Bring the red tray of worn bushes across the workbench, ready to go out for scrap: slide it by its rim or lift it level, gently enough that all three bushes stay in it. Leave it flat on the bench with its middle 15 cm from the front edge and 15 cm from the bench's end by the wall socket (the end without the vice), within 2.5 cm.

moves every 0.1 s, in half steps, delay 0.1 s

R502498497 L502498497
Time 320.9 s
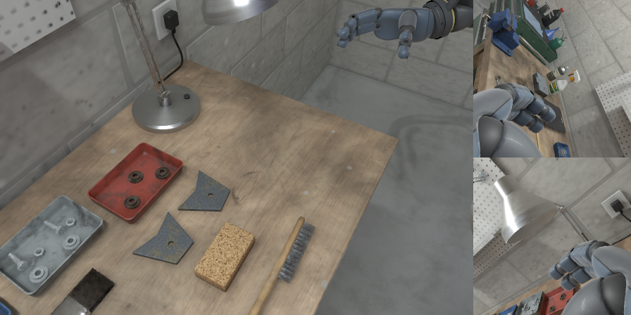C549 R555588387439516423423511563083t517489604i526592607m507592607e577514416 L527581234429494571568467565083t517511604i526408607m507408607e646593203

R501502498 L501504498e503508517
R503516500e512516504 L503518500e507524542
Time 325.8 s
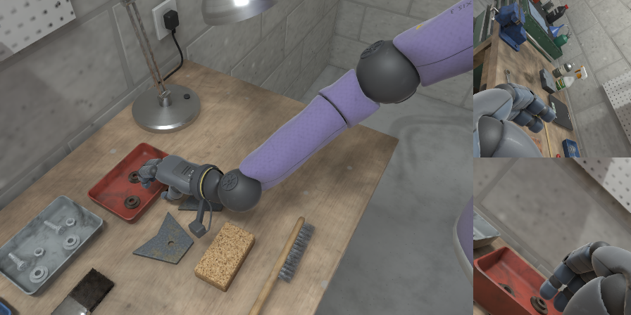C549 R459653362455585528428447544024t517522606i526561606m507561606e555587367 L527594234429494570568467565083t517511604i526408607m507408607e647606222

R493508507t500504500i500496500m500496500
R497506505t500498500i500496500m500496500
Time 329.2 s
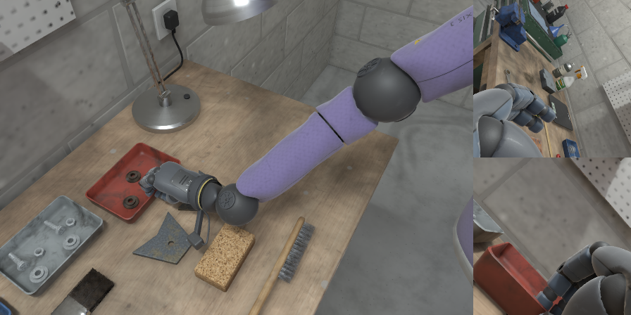C549 R459654362453579538429440536000t517532603i526545606m507545606e553588360 L527593234429494570568467565083t517511604i526408607m507408607e647606222

R503498502493500500500t500498500i500502500m500502500
R502500504488500499500t500496500i500504500m500504500
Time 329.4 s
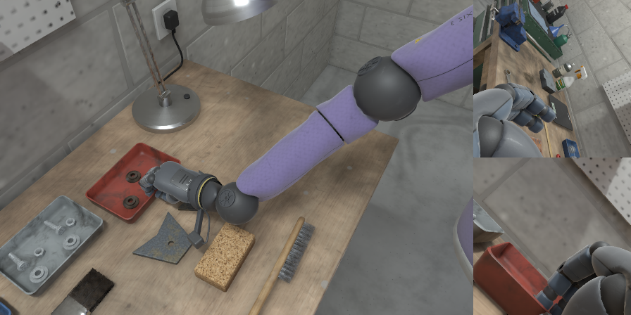C549 R459654362453580537428441537000t517531603i526547607m507547607e554588360 L527593234429494570568467565083t517511604i526408607m507408607e647606222

R499502504486500500500t500493501i500508500m500508500
R499502504486500500500t500492502i500508500m500508500
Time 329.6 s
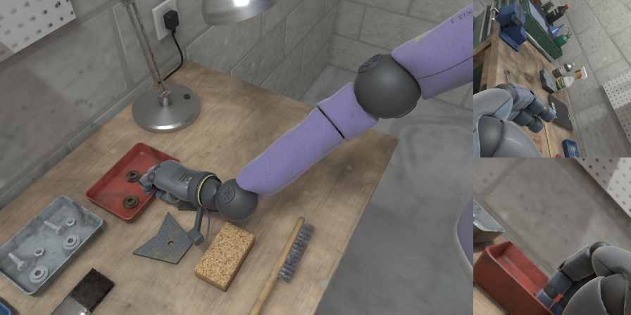C549 R459655363453583532428444541007t517528604i526550606m507550606e554588362 L527593234429494570568467565083t517511604i526408607m507408607e647606222

R500500503488500499500t500497502i500499500m500499500
R503500500t500510498i500489496m500492498
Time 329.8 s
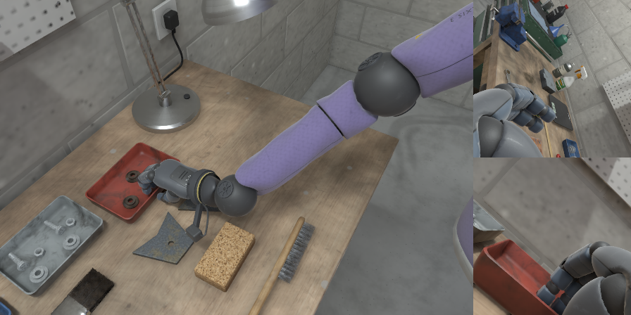C549 R458655363454584528428446543014t517524605i526554607m507554607e554588363 L527594234429494570568467565083t517511604i526408607m507408607e647606222

R504500498t500505501i500496500m500496500
R505500496t500503501i500496501m500496501
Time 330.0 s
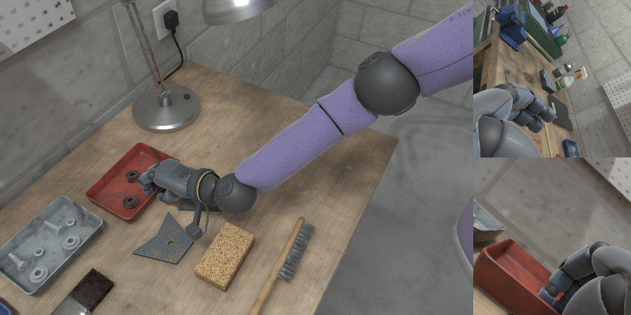C549 R459656363454584527428446544003t517529604i526547605m507547605e554588363 L527593234429494570568467565083t517511604i526408607m507408607e647606222

Rt500498501i500501501m500502501
Rt501510496i500493496m500497498
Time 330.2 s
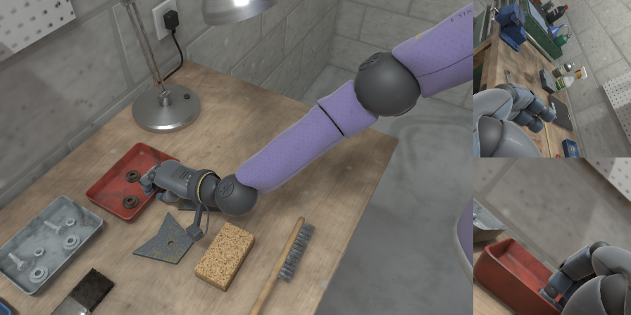C549 R459656363454584527428446544003t517529606i526548607m507548607e554588363 L527593234429494570568467565083t517511604i526408607m507408607e647606222

Rt502520491i500487492m500493496
Rt503524488i500483490m500492495
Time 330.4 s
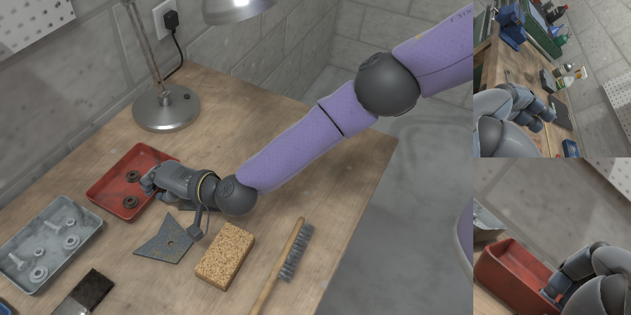C549 R459656363454584527428446544000t517531604i526547606m507547606e554588363 L527593234429494570568467565083t517511604i526408607m507408607e647606222

R503496500t503522490
Rt503522490i500483490m500491496
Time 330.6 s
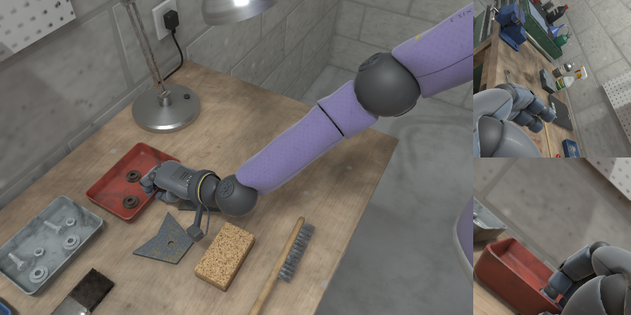C549 R459656363454584527428447544000t517533604i526546605m507546605e554588363 L527593234429494570568467565083t517511604i526408607m507408607e647606222

R503494500
R503490500502500504500i500482490e496496502
R503486500504500508500m500491496e496496502
